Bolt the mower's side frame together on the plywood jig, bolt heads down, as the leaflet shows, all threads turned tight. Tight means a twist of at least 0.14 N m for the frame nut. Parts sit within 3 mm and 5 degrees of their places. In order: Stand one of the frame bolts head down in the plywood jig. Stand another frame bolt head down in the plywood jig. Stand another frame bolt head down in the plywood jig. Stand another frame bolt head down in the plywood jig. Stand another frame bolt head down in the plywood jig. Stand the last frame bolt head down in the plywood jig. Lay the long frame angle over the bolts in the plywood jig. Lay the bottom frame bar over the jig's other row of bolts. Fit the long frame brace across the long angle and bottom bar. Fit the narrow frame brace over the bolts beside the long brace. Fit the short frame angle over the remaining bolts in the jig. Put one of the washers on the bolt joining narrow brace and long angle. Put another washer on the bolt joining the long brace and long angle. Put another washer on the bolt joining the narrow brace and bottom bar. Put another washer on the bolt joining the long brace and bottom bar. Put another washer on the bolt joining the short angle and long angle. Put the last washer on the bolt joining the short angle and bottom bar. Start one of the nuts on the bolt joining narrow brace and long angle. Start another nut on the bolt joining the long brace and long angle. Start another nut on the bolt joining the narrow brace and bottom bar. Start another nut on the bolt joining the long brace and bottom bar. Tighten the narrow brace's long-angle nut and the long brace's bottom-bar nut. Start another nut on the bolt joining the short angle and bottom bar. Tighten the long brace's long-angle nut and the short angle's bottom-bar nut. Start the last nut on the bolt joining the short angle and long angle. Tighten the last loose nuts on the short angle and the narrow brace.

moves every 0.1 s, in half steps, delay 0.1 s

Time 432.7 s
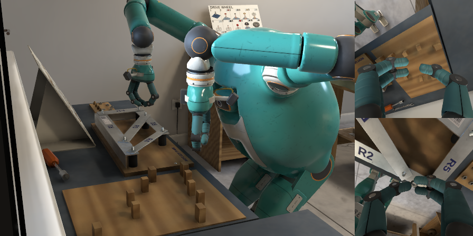C517 R471605620500600501419499559005t500487630i512508631m488509631e462523689 L511590487500600500485500401019t500519629i512482631m488483630e587538481

hold
R498500501500500500500
hold
hold
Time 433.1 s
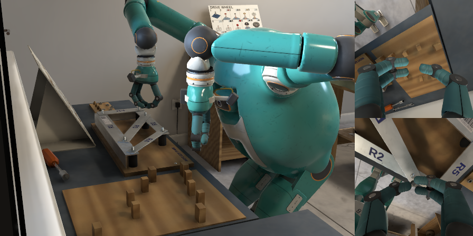C517 R474605616500600500417500556005t500487630i512508631m488509631e461522686 L511590487500600500485500401019t500519629i512482631m488483630e587538481

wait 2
R498510494
R497518488
R497516490
R498512494
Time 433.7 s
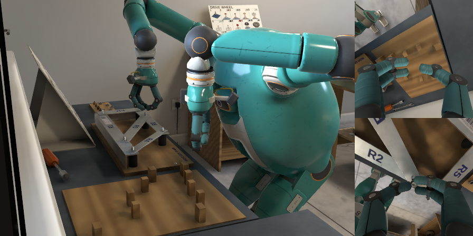C517 R474607615500600500417500556005t500487630i512508631m488509631e460523684 L511590487500600500485500401019t500519629i512482631m488483630e587538481

R499510498
R500510500
R500512500
R500514500
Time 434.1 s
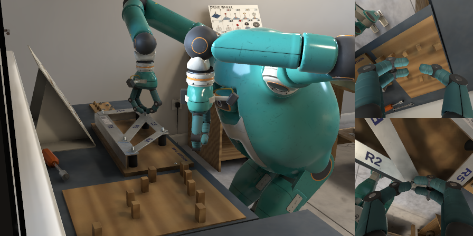C517 R474610614500600500417500556005t500487630i512508631m488509631e460524683 L511590487500600500485500401019t500519629i512482631m488483630e587538481

hold
hold
R500500500
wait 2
Rt500504498i500498499m500498499
Rt500500499i500503499m500502499
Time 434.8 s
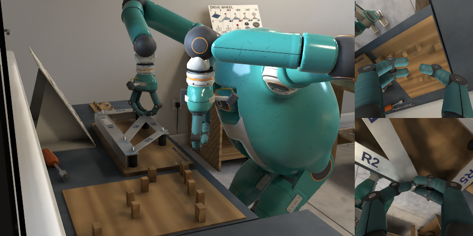C517 R473611614500600500417500556005t500487630i512508631m488509631e459525682 L511590487500600500485500401019t500519629i512482631m488483630e587538481

Rt500496500i500508500m500507500
Rt500494501i500509500m500508500
Rt500495500m500507500
R500496500
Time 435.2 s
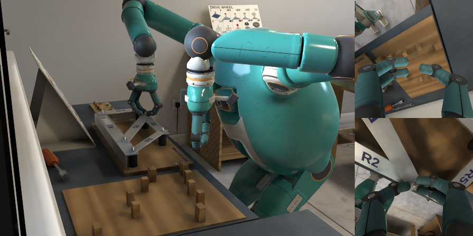C517 R474611614500600500417500556010t500485629i512512630m488512630e459525682 L511590487500600500485500401019t500519629i512482631m488483630e587538481

R500480500498496501500m500502500
R497466505496490501500
R483470528490476503500
R468482553483462505500
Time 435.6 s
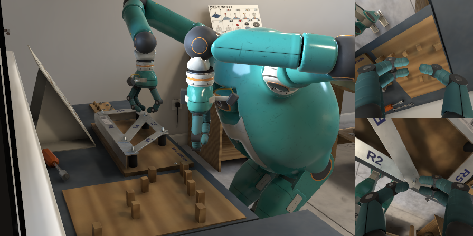C517 R473608614500600499415500553019t500482629i512517631m488517630e460524685 L511590487500600500485500401019t500519629i512482631m488483630e587538481

R453494574478452504500e548534634
R442498588474444505500e569546642
R443500590475444501500e576552630
R446502585477446499500e572542596
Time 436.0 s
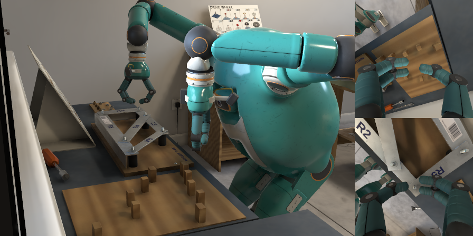C517 R463605629500598482402503520019t500481629i512518631m488517631e471531712 L511590487500600500485500401019t500519629i512482631m488483630e587538481

R445506581478448496500
R444512579478448496500
R443520581477446492500
R445528581478442488500
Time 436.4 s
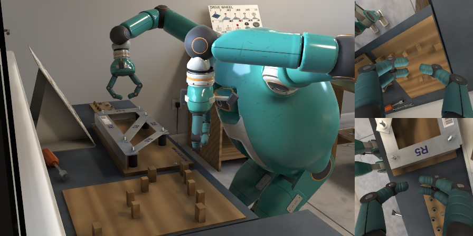C517 R451606646512594467402506481019t500481629i512518631m488517631e484539728 L511590487500600500485500401019t500519629i512482631m488483630e587537481

R445534577479442485500
R444538573479442485500
R448540570480446487500
R459532554485460492500
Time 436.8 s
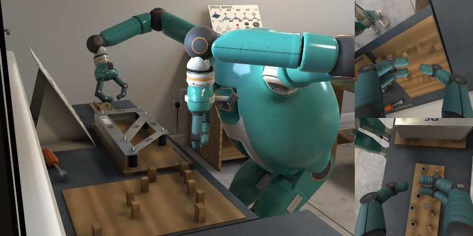C517 R440613663538584462419510442019t500481629i512518631m488517631e478541725 L511590487500600500485500401019t500519629i512482631m488483630e587537481

R475520535490474495500e468510468
R486510517496486499500
hold
R500500500
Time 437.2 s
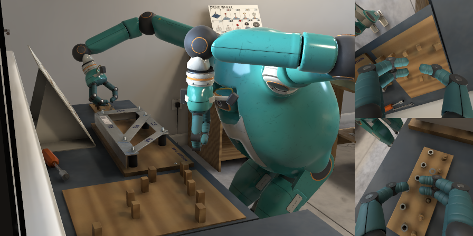C517 R434618672550579464435508425019t500481629i512518631m488517631e470544717 L511590487500600500485500401019t500519629i512482631m488483630e587537481

hold
hold
hold
hold
R498506501491494497500
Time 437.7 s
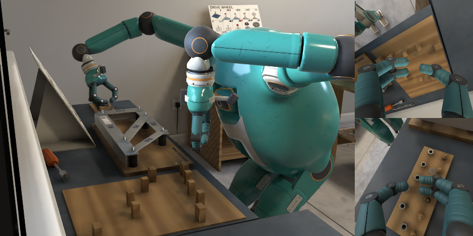C517 R434618672550579465435508425019t500481629i512518631m488517631e470544717 L511590487500600500485500401019t500519629i512482631m488483630e587537481

R496514501480490495500
R494516502482492497500
R496512501489496499500
R498508499496498499500
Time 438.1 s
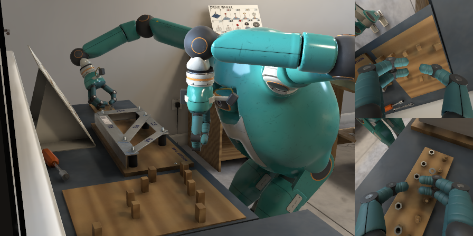C517 R433620672554574459439501421019t500481629i512518631m488517631e468547716 L511590487500600500485500401019t500519629i512482631m488483630e587537481

R494506495
R490504493
R489502491
R486502489
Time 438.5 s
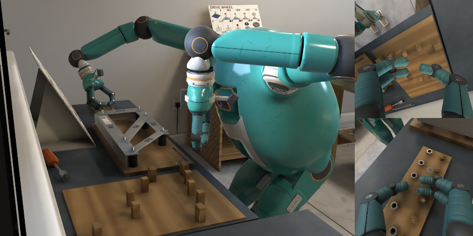C517 R431621671554573459440500420019t500481629i512518631m488517630e466548714 L511590487500600500485500401019t500519629i512482631m488483630e587537481

R485502490
R486502489
R487502491m500502501
hold
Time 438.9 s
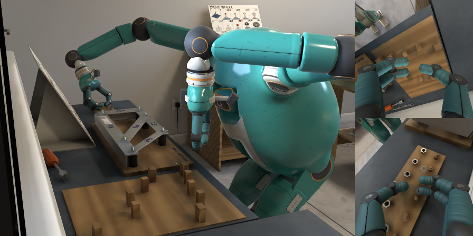C517 R429621669554573459439500420019t500481629i512518631m488517630e464549711 L511590487500600500485500401019t500519629i512482631m488483630e587537481

R498502499m500502502
hold
Rm500502502
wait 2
Rm500503502
R500498500
R502484499
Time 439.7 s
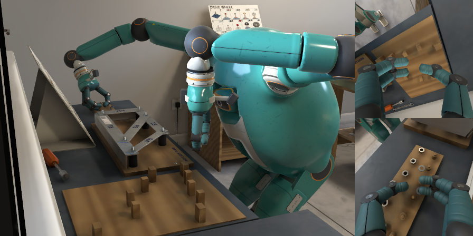C517 R428621668554573459439500420019t500481629i512518631m488517630e463550710 L511590487500600500485500401019t500519629i512482631m488483630e587537481

R503470497500504500500
R506470492501522504500m500499499
R513478486504540505500
R520482475507558508500
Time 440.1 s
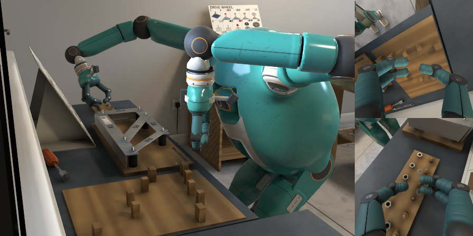C517 R428617667550574456434500425020t500481629i512518631m488519632e466547714 L511590487500600500485500401019t500519629i512482631m488483630e587537481

R523490466509572510500
R525498464510576512500
R525508464511576509500
R521516467510570505500
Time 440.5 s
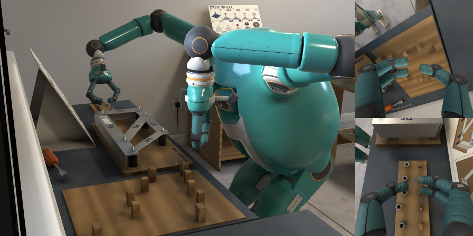C517 R432615660518580443406497466019t500481629i512518631m488518631e483542729 L511590487500600500485500401019t500519629i512482631m488483630e587537481

R517520474510562505500
R510520485507548504500
R505516490504532501500
R503510495502516499500
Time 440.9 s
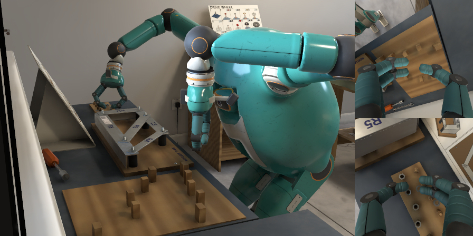C517 R435618655489584448401493510019t500481629i512518631m488518631e492542735 L511590487500600500485500401019t500519629i512482631m488483630e587537481

hold
hold
hold
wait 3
R499508498500506500500
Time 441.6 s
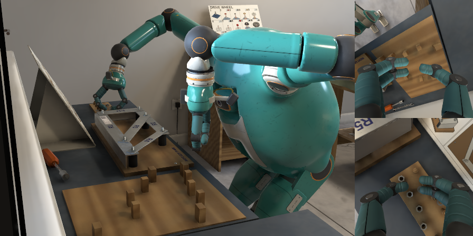C517 R436619654485585449402493517019t500481629i512518631m488518631e492542735 L511590487500600500485500401019t500519629i512482631m488483630e587537481

R499516498500510500500
R500516500
R502510501500496500500
R504506505500482500500
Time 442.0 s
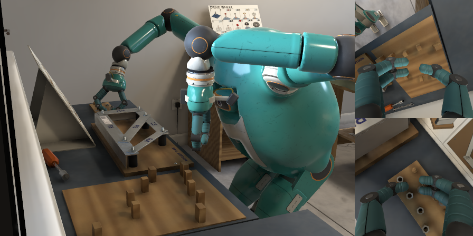C517 R436622654483585450403493521019t500481629i512518631m488518630e491542735 L511590487500600500485500401019t500519629i512482631m488483630e587537481

R505504511502470499500
R506502513499462498500
R508502512499460498500m500500501
R508502512500460500500
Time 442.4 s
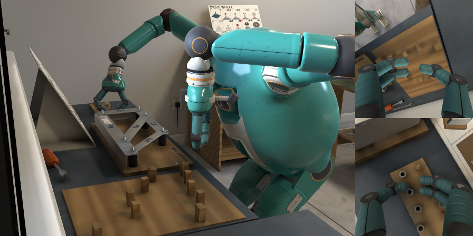C517 R437622656493585448400493502019t500481629i512518631m488518630e490542734 L511590487500600500485500401019t500519629i512482631m488483630e587537481

R508502512500458500500
R506502515499458498500
R506502515499462498500
R507502510500468500500
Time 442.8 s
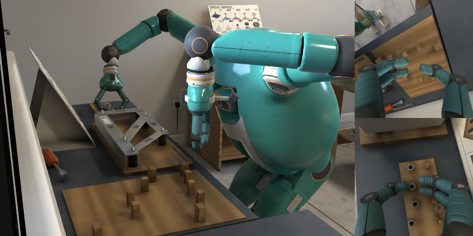C517 R438622659509585448404493471019t500481629i512518631m488518630e487543732 L511590487500600500485500401019t500519629i512482631m488483630e587537481

R509502508500476500500m500500501
R511502509502486499500
R515502508
R517502508
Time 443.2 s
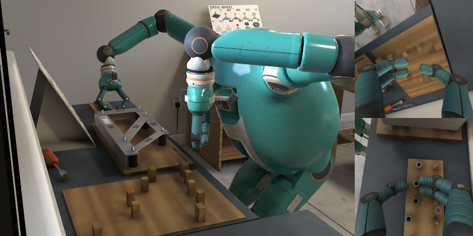C517 R440622661519585451411493454019t500481629i512518631m488518631e485543731 L511590487500600500485500401019t500519629i512482631m488483630e587537481

R517502509
R517502509
R515502508
R509502503
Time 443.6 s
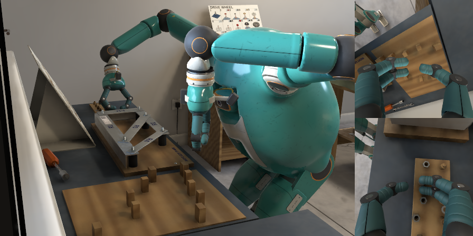C517 R444622662519585451411493454019t500481629i512518631m488518631e488543733 L511590487500600500485500401019t500519629i512482631m488483630e587537481

R504502501
hold
hold
hold
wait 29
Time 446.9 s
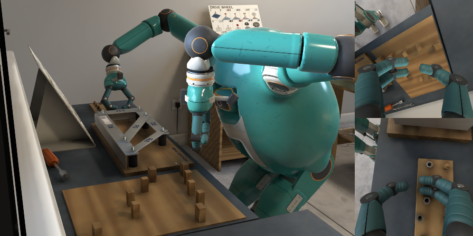C517 R445622663519585451411493454019t500481629i512518631m488518631e489542733 L511590487500600500485500401019t500519629i512482631m488483630e587537481

hold
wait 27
R503502503
R504502505
hold
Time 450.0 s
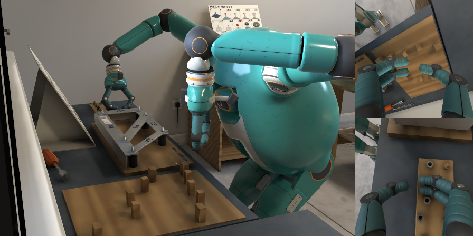C517 R445622663519585451411493454019t500481629i512518631m488518631e489542733 L511590487500600500485500401019t500519629i512482631m488483630e587537481

R501500504
R497486503502500501500
R487472504509502503500
R462468505528506509500
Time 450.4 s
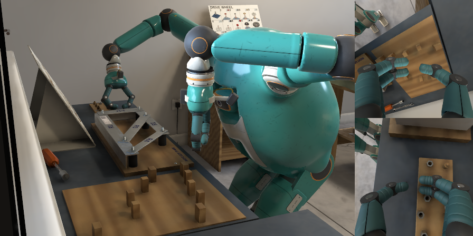C517 R445620664518586452411493454019t500481629i512518631m488518631e490542734 L511590487500600500485500401019t500519629i512482631m488483630e587537481

R436476508544508514500m500500499
R421494509551510518500
R419508509553510518500e432496445
R440516507543508512500
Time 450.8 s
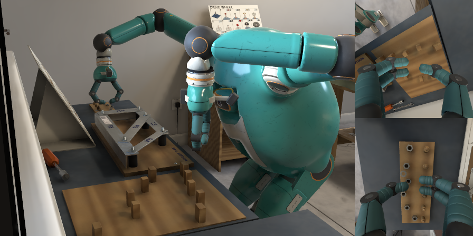C517 R431617666506598481409498458019t500481629i512518631m488518630e482542728 L511590487500600500485500401019t500519629i512482631m488483630e587537481

R462516505530506510500
R484512503
R496504501
hold
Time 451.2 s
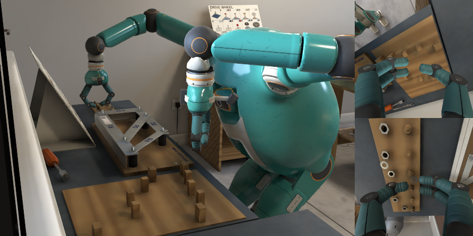C517 R423620668500600500408500461019t500481629i512518631m488518630e473542720 L511590487500600500485500401019t500519629i512482631m488483630e587537481

hold
R500500500502500499500
hold
hold
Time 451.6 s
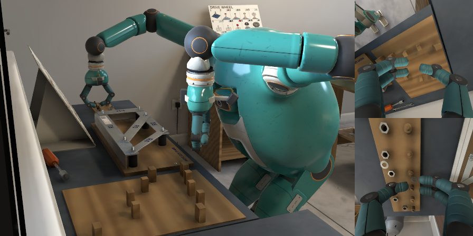C517 R423620668500600500408500461019t500481629i512518631m488518630e473542720 L511590487500600500485500401019t500519629i512482631m488483630e587537481

R501510498
R501520498
R501522498
R500518500t500504500i500496500m500496500
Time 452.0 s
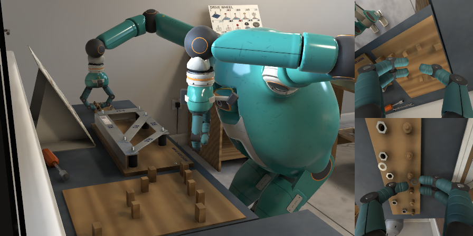C517 R423623668500600500408500461019t500481629i512518631m488518630e473542720 L511590487500600500485500401019t500519629i512482631m488483630e587537481

Rt500505500i500495500m500495500
R500502500500502500500i500495500
Rt500503500i500495500m500495500
R500502500500500500500t500503500i500495500m500495500
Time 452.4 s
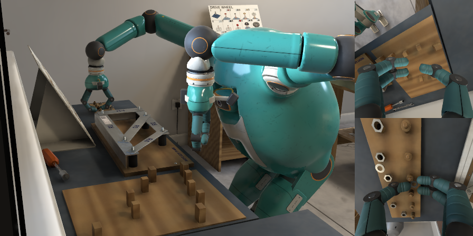C517 R423624667500600500408500462010t500486629i512513630m488513630e472543719 L511590487500600500485500401019t500519629i512482631m488483630e587537481

Rt500503500i500495500m500495500
Rt500503500i500495500m500495500
Rt500499500i500499500m500499500
Rt500502498i500499498m500499498
Ri500498498m500498498
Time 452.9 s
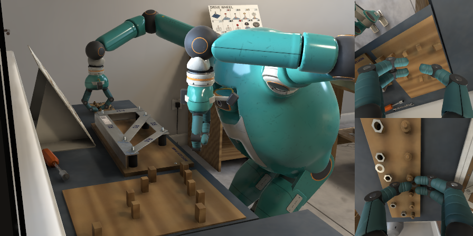C517 R423624667500600500408500461005t500487630i512509631m488510631e472543719 L511590487500600500485500401019t500519629i512482631m488483630e587537481

Rt500504498i500497499m500497499
hold
hold
R501494502
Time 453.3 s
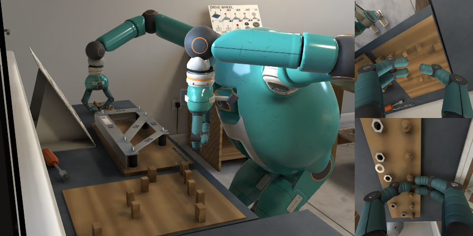C517 R423624667500600500408500461005t500487629i512510631m488510631e472543719 L511590487500600500485500401019t500519629i512482631m488483630e587537481

R502482499
R502466491
R505454480
R510436462
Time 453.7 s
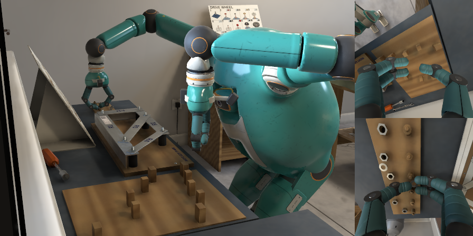C517 R424620667500600500408500462005t500487630i512509631m488510631e473542720 L511590487500600500485500401019t500519629i512482631m488483630e587537481

R513424444500502500500
R517432424
R521450408500502500500e469476451
R524474399
